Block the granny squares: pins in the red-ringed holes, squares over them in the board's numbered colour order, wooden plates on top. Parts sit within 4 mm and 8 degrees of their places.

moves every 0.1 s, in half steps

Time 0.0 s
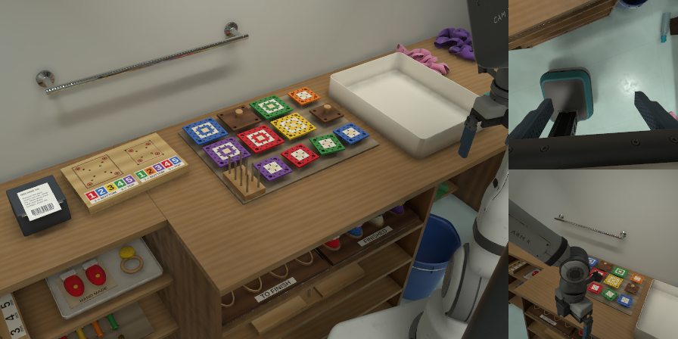C540 R630671474500600500595500532110e604561401

hold
B503500503
B509500509
B518500520
B528501534
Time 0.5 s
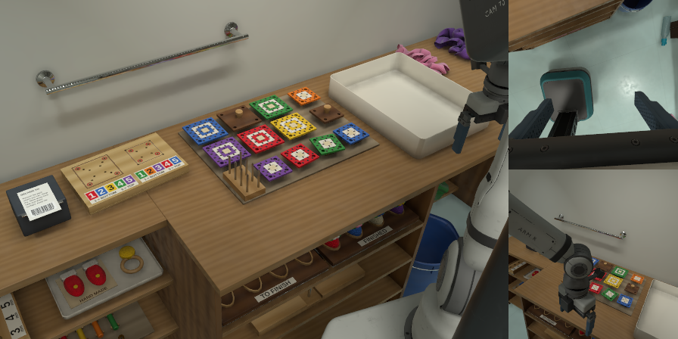C540 R626671479500600500594501534110e602561404

R496502502 B536501545
B542502555
R499500502 B547503564
B551504570
R496500502 B551504570
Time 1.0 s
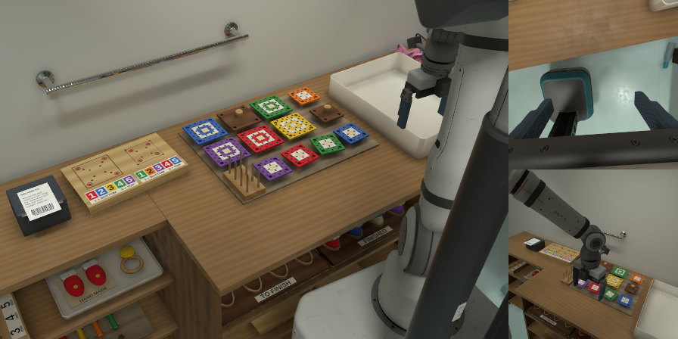C540 R602671501500600500589500546110e587561425

B549504569
B546506565
B540508555
B532507543
B523509525
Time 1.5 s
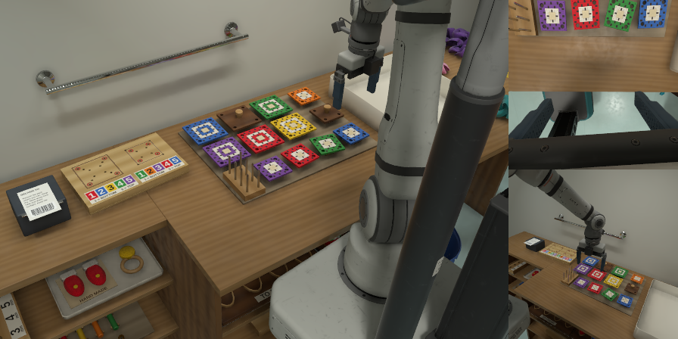C540 R566671522500600499577500563110e567561444

R504500498 B514511505
R504500498 B507512493
R507498497 B511512483
B521512469
B530510454
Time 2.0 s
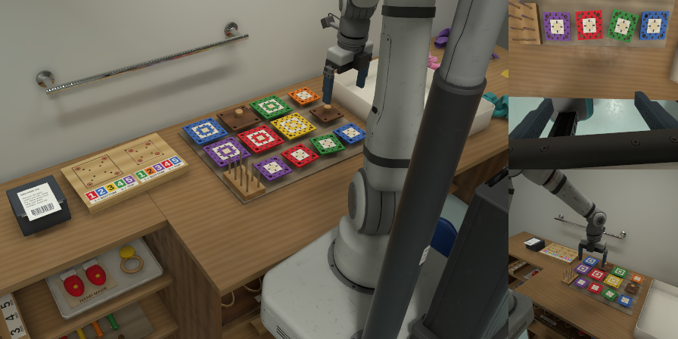C540 R559671528500600500576500564110e562561450

R497502505 B531509440
B526509437
B515508446
hold
hold
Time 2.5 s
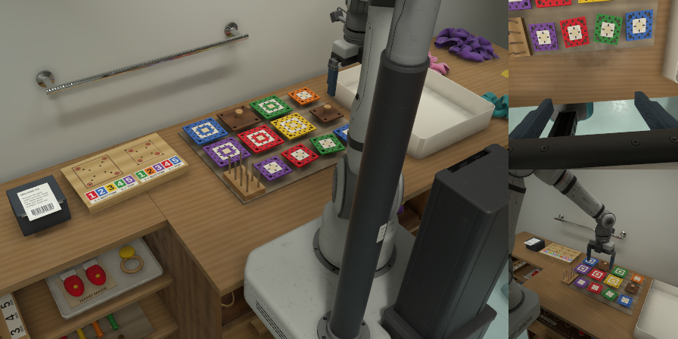C540 R565671535500600499583501556110e559561458

hold
hold
hold
R498500499
hold
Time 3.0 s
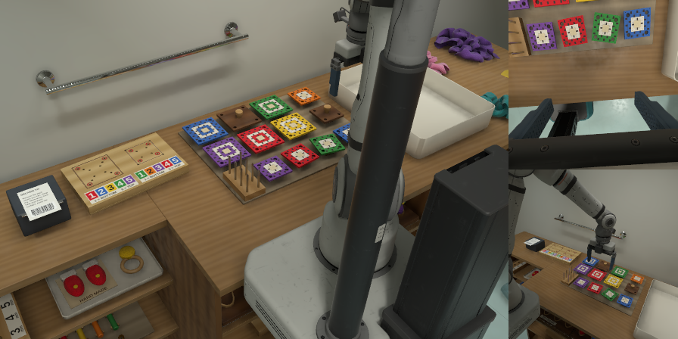C540 R566671535500600499583500556110e560561458

hold
hold
R500502500 B500500500
R500514500e500514500
R500532500e500532500
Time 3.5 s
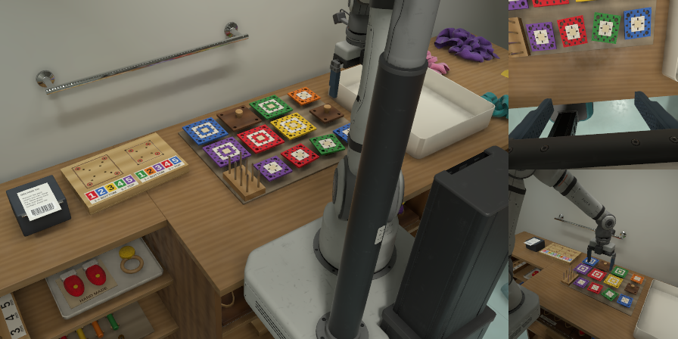C540 R566674535500600500583500556110e560562458

R500546500e500544500
R500550500e501546503
R500548500e501544503
R500538500e499542497
R500520500e500530493
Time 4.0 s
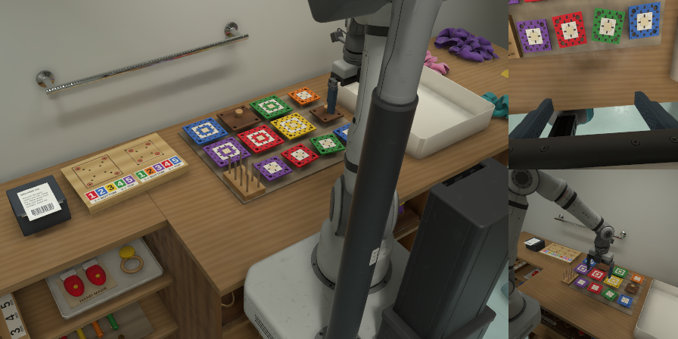C540 R566685535500600499583501556110e560574458

hold
hold
hold
hold
R484504499502500501460
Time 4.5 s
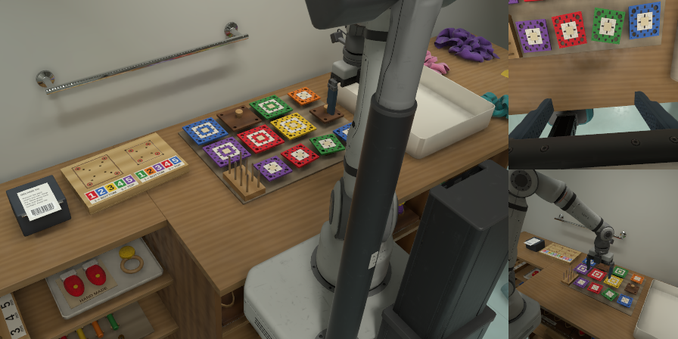C540 R566685535500600500583500555110e560575458

R463510499503500502460
R437516496507500504460
R418520496509500505460
R402522496509500505460
R396524497509500508460
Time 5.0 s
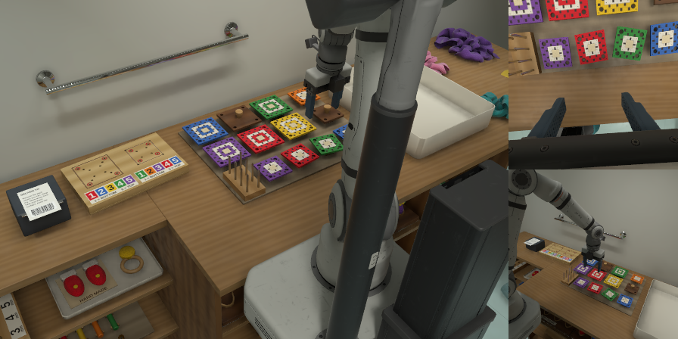C540 R546690535496600506583500555071e555575457

R393524498509500508460
R394524496511500509460
R393524495511500509460
R392524497511500509500
R393524498509500508500
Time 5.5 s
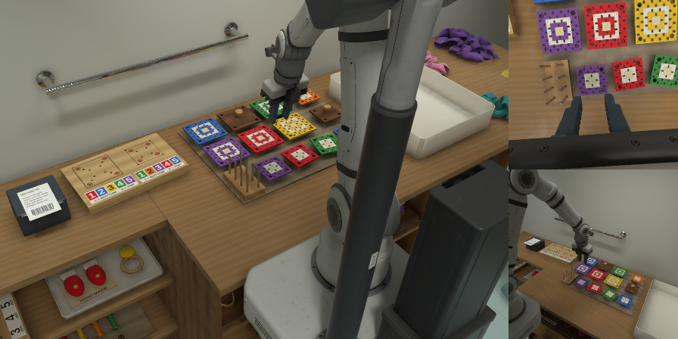C540 R519696534490598515583500555026e547576459

R392526497509500508500
R393526495510500506500
R396528497512500507500
R412542498509500508500
R433556499506500506500
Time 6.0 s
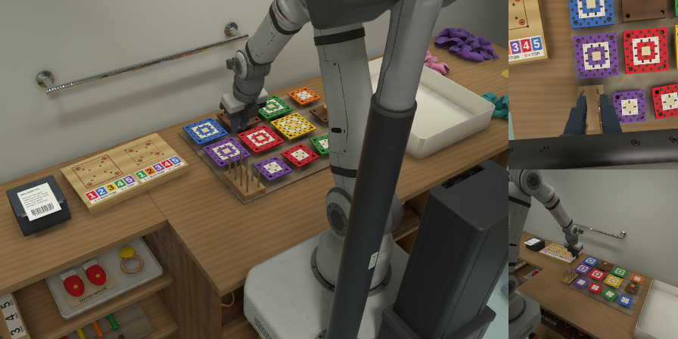C540 R493705534485596523584500555017e535580464

R462556500
R484544499
R498524499502500501500
R500508500
hold
hold
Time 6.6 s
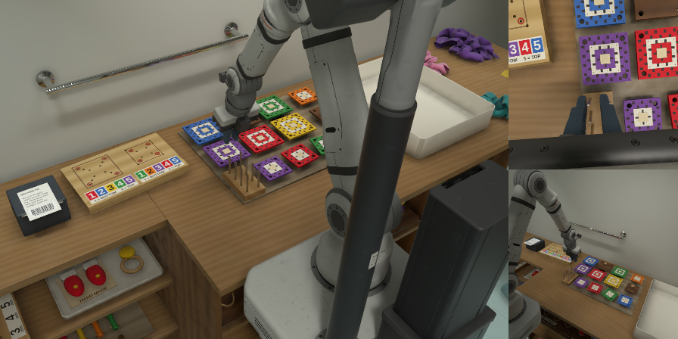C540 R490713534484596525584500555017e530584470

R499512494
R498526487499498502500
R496542483
R496550483
R497552489
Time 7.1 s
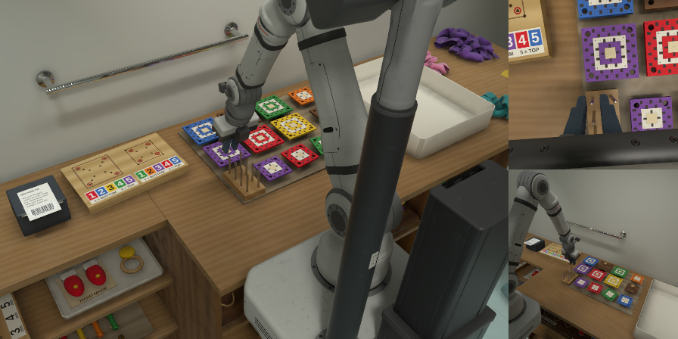C540 R489721531483596524583500556017e527587473

R499550497
R500542500
R500534500
R500518500
R500506500
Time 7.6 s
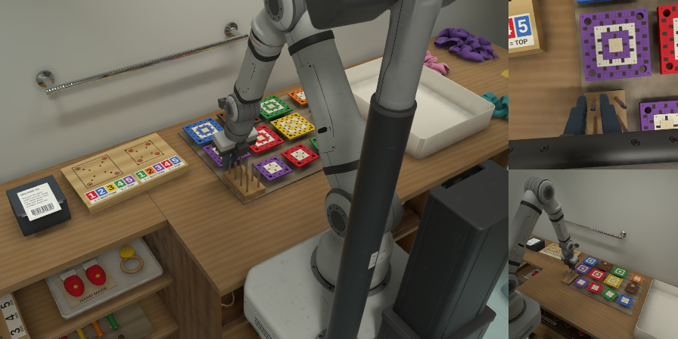C540 R489731530483596524583500556017e523592479

R500500500
R500500500500500500483
hold
R500500500
hold
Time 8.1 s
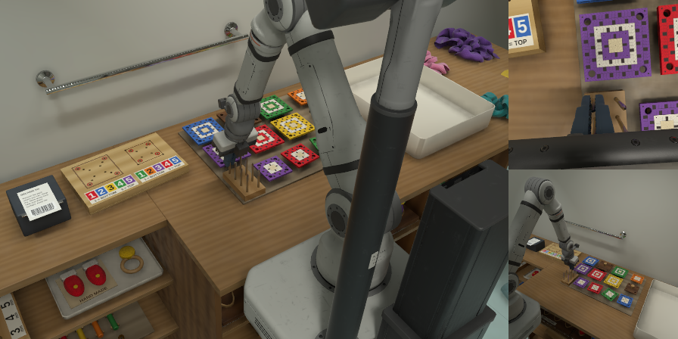C540 R489731531483596524583500556005e523593479

hold
hold
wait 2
R501482498
R501462498
R500440500
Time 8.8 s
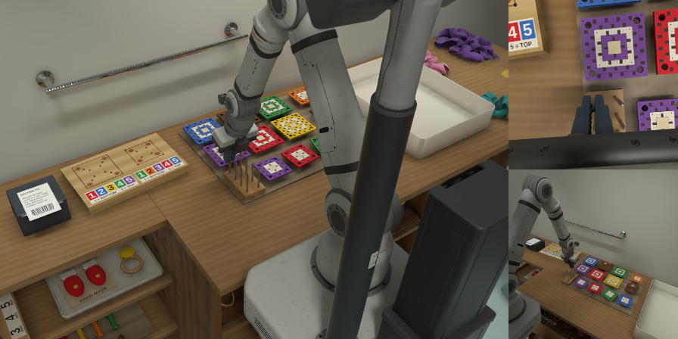C540 R489726530483596524583500556005e524590477

R497426501
R486414501500498500500
R468412499
R433438499500494500500
R404472500500490500500
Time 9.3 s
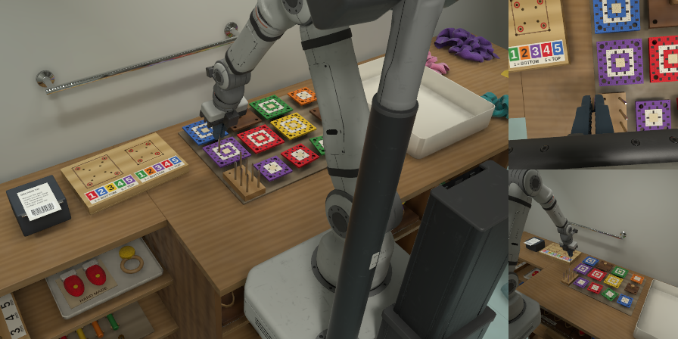C540 R479707530483596524581500558005e529583466

R388494499500488500500
R386500498500488500500
R387500496500488500500
R388500499499488502500
R388500499499488502500
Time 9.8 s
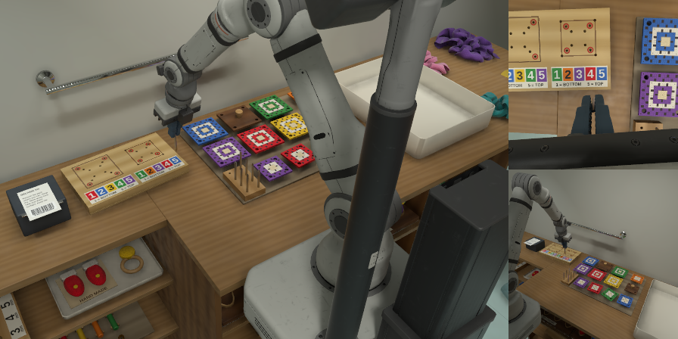C540 R450707531481596521575500566005e514590468

R388498499501488503500
R388498499502488501500
R388498499502490501500
R389500498500490500500
R389502498499488502500
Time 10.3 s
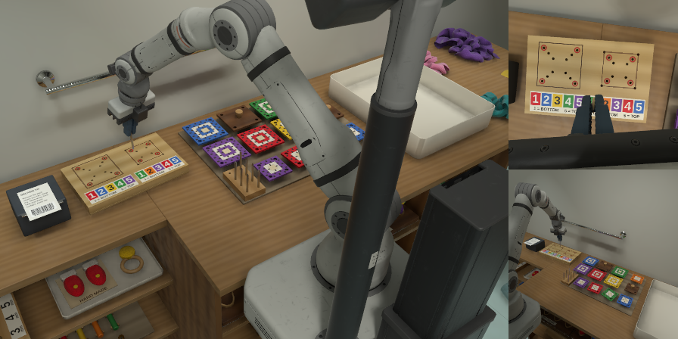C540 R421707530479596519568500573005e499602471

R389506498499488502500
R390512500502490501500
R392522500
R395532499
R404542500
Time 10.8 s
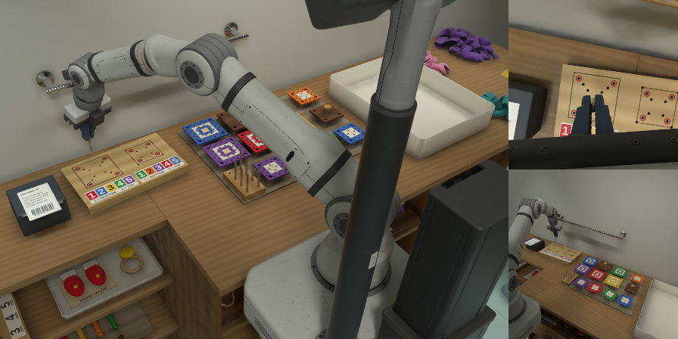C540 R395712531478596519564500577005e482623473

R416546500
R443544500
R472538499
R493522500
hold
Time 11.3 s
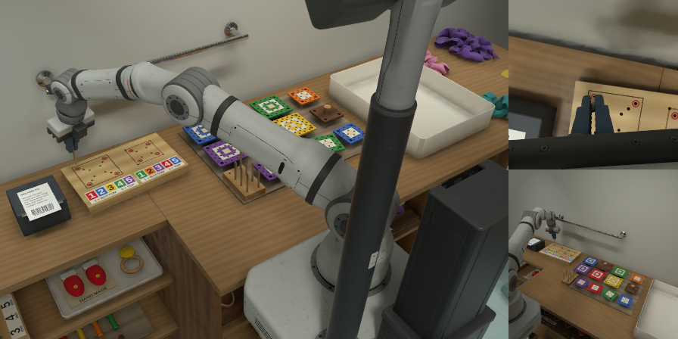C540 R383722531477596519564500577005e474642475

hold
R502498501
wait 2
R501510498
R501520498
R501528498
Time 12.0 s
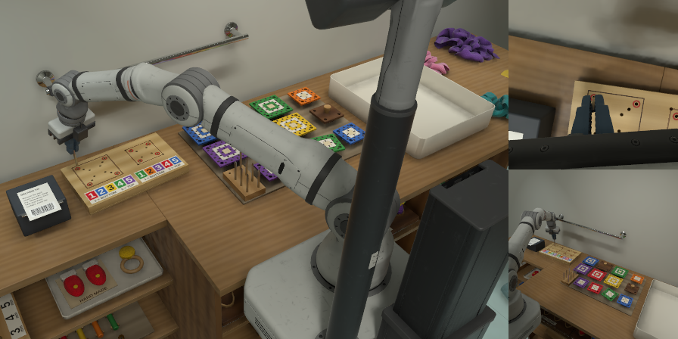C540 R383723531477596519564500577005e474642475

R500526500
R500526500
R500528500
R500536500
R500536500
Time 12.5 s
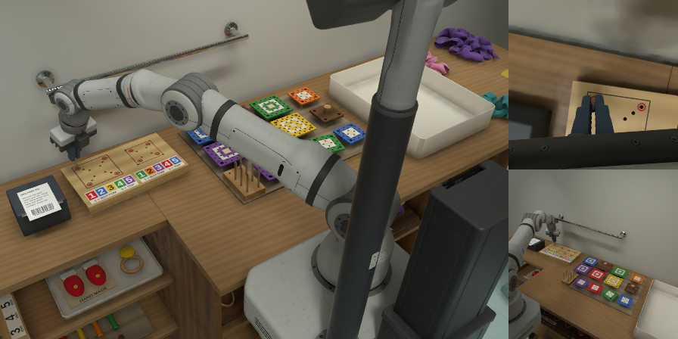C540 R383730531477596519564500577005e473645475

R500524500
hold
hold
R500508500498500499512
R500502500
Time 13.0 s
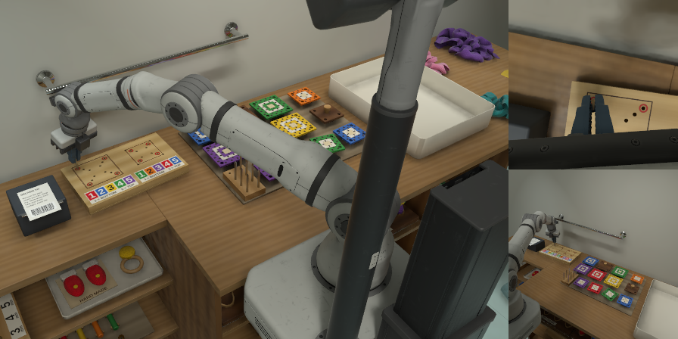C540 R383731531477596519564500577005e473646475

R500500500
R500498500
hold
hold
hold
hold
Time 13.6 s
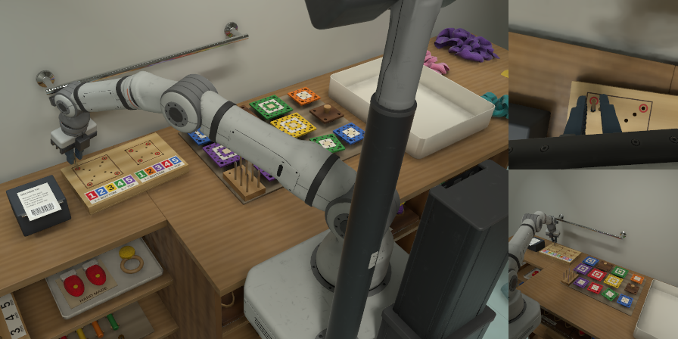C540 R383731531477596518564500577017e473646475

R501480498
R504460500
R521438501
R543434503498502499500
R575450504498506499500
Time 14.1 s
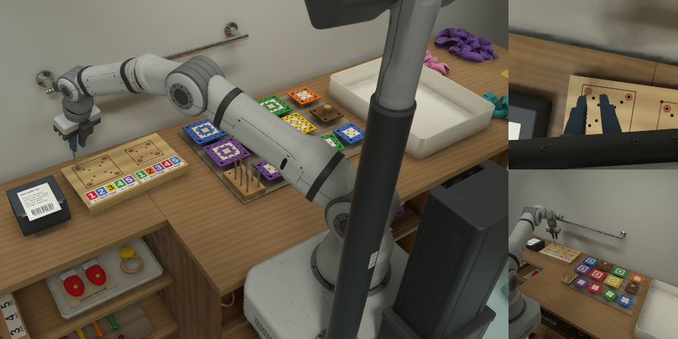C540 R389719531478596518564501576017e476635475

R601480503498508499500
R615498505498508496500
R615500507498508496500
R615500507498510496500
R616500506497510498500
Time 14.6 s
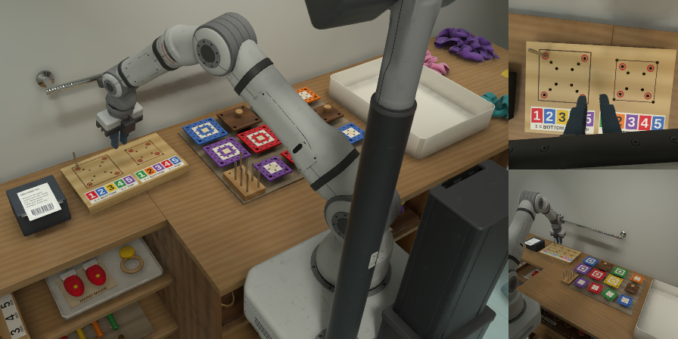C540 R418718532481596518570501571017e491612475

R616500506497508498500
R613500506498508496500
R613500506498508496500
R615500505498508496500
R616500506498508496500
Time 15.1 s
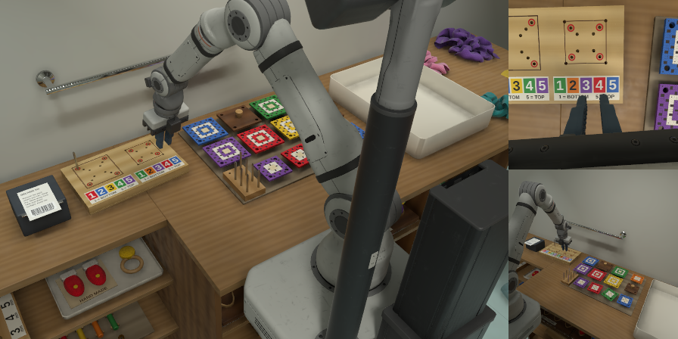C540 R448718533484597518575501566017e506599475

R613500506498508496500
R613500506497508498500
R613500506497510498500
R613500506498510496500
R613500506498508496500
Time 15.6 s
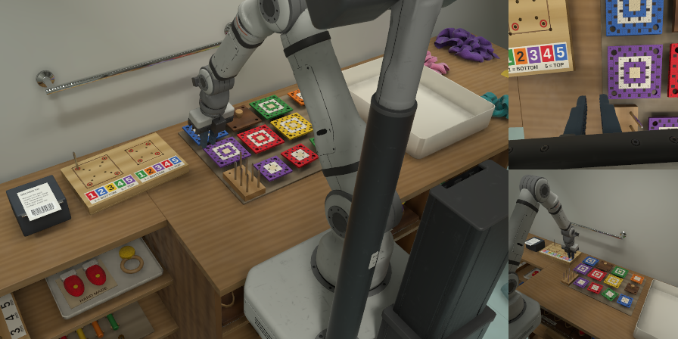C540 R474718534486598516580501560017e520591475

R611500507499508497500
R602502506499508497500
R571510503
R541520502498502499500
R516518501498502499500
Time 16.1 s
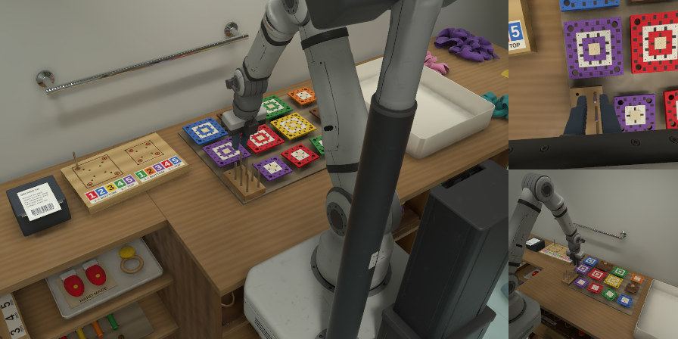C540 R496721535488598516583501556017e530588476

hold
R501500498
hold
R500502500
R500510500
R500520500
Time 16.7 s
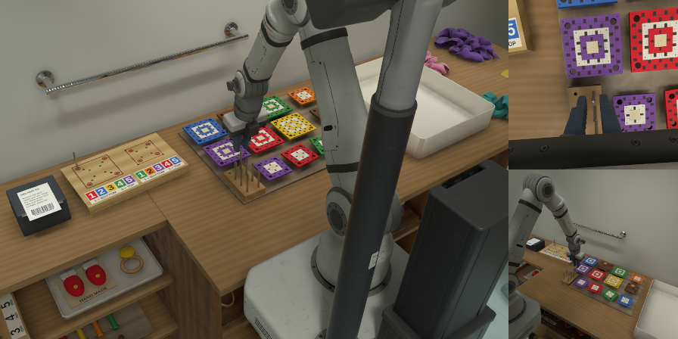C540 R497722535489598516583500556017e529589478

R500532500
R500536500
R498534499
R500526500
R500516500
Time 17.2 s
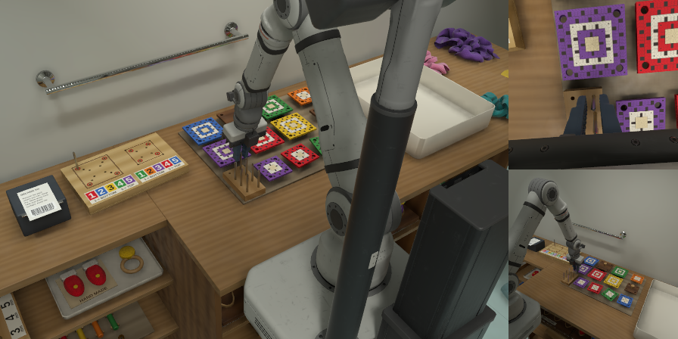C540 R497730535489598516583500556017e527593482

R500506500
hold
R501500498500500500483
hold
R500500500
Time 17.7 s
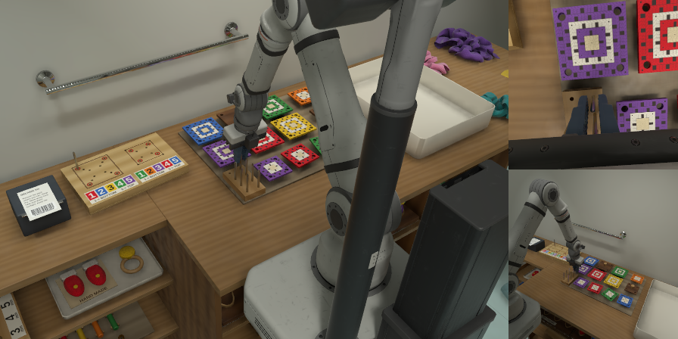C540 R497731535489598516583500556009e526594483

hold
hold
hold
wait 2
R500482500
R500460500
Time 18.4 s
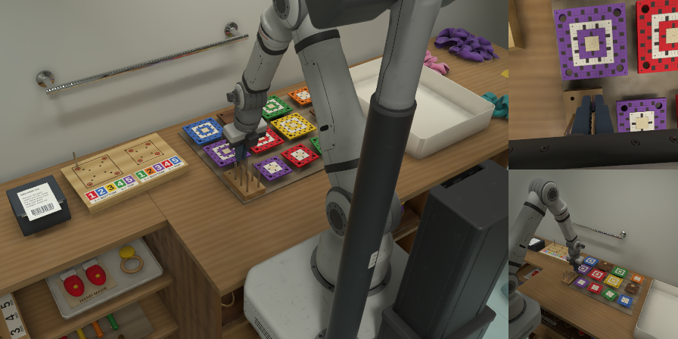C540 R497729535489598516583501556005e527593482

R500436500
R498422499
R481412500
R460414501
R427442504
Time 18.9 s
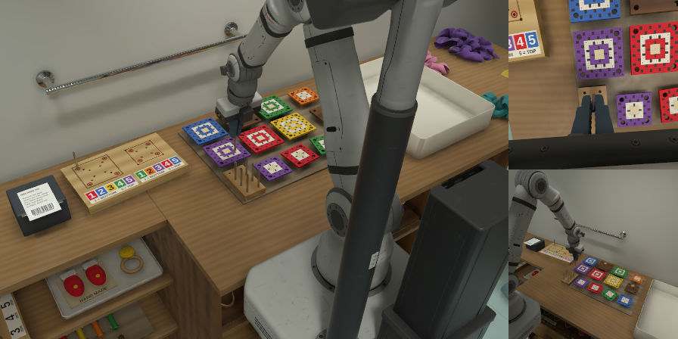C540 R491708535489598516583500556005e531584471

R401476508
R386496510
R383500508
R386500505
R386500505
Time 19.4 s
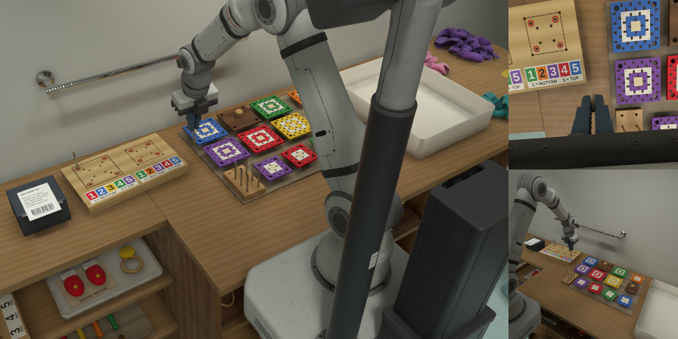C540 R462707538490598516583500556005e518591473

R385500507
R385500507
R385500507
R385500507
R385506507
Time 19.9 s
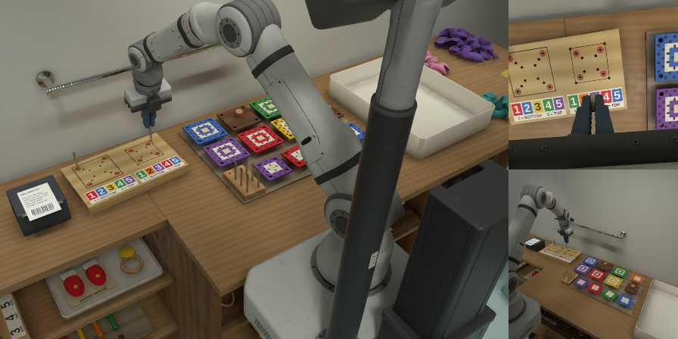C540 R435707540490598515583500556005e501603476

R387516508
R392528509
R395538506
R403546506
R414552506
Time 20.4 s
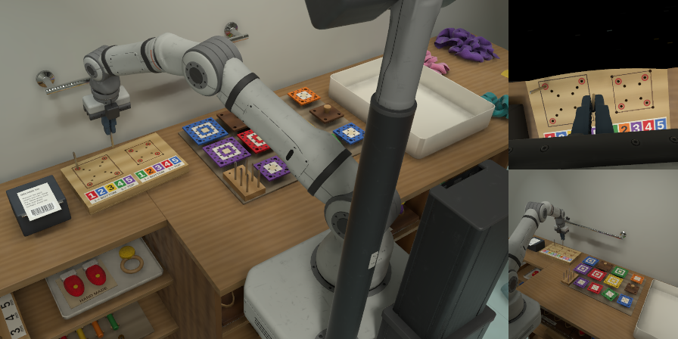C540 R405716542490598515583500556005e484627480

R443550505
R473542502
R492522502
hold
hold
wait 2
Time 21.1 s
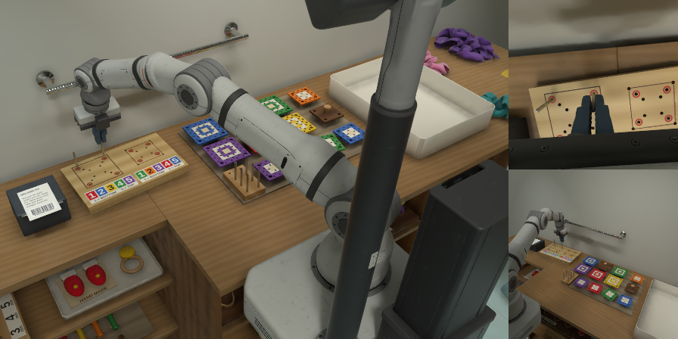C540 R399724543489598516583500556005e479640482

R502512501
R503524499
R503532499
R500530500
R500534500
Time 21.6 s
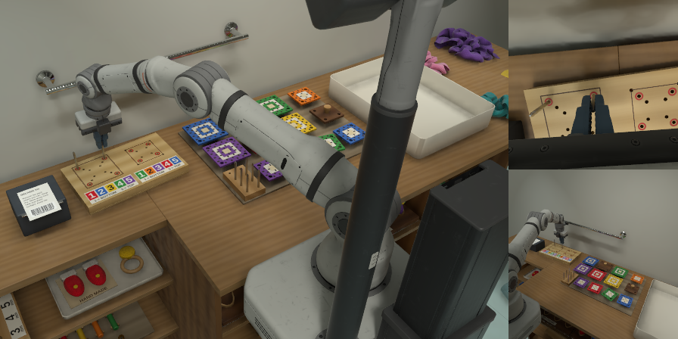C540 R399728543489598516583501556005e478642482

R500538500
R502528501
R503516499
hold
hold
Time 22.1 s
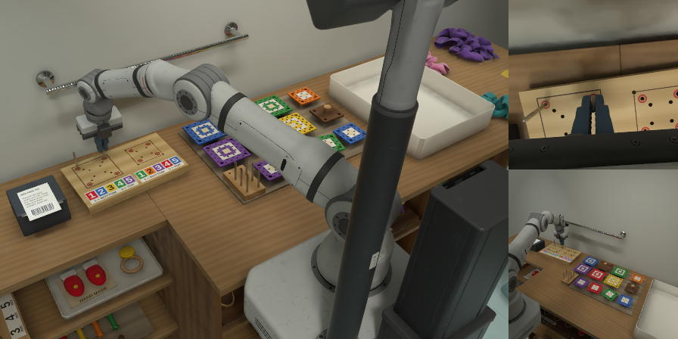C540 R399731543488598516583501556005e478644482

R503508499499500497512
R503502499
R503500499
R500496500
hold
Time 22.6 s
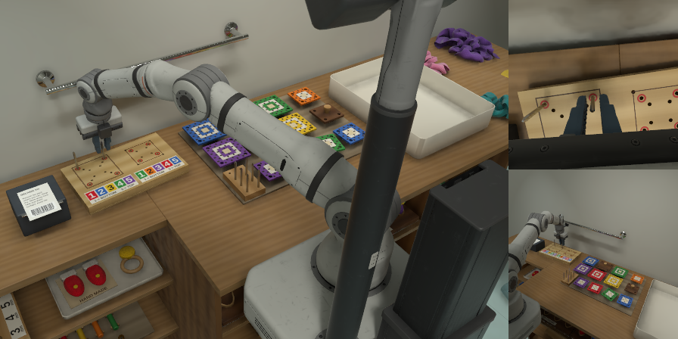C540 R400731543489598516583500556017e478644482

hold
hold
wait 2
R500482500
R503462499
R517440496
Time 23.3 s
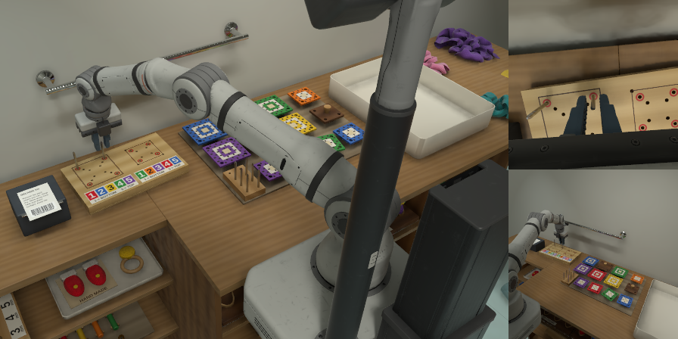C540 R400728543489598516583500556017e478642482

R535432493498500499500
R567448487497500498500
R593478482495500497500
R607496479493500496500
R607498479493500496500
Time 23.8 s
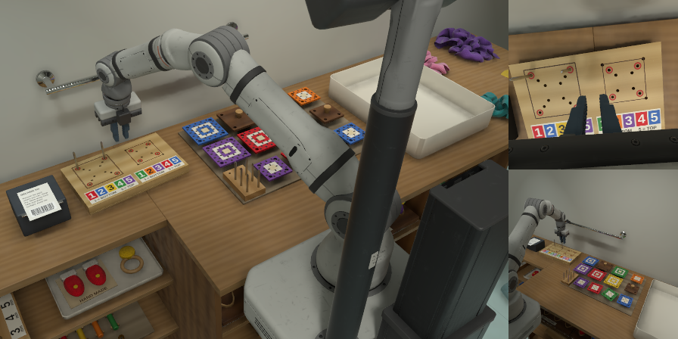C540 R417718539491599513583500556017e489619480

R607500479494500494500
R610500478494500494500
R610500478493500496500
R609500480493500496500
R607500479496500495500
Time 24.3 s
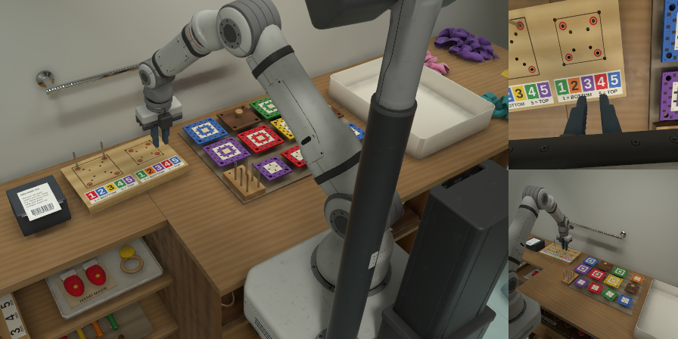C540 R446718533494600508583501556017e503603478

R607500479496500495500
R609498480493500496500
R609498480493500496500
R607500479494500494500
R605500478494500494500
